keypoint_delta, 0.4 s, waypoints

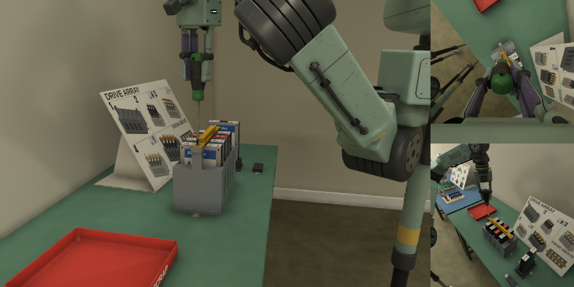R -35 54 768, -1 100 2, -74 -2 67, 31. Base. Camera 385, 0 27 96, 100 -1 0

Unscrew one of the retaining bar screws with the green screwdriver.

R500495500476500519523501483
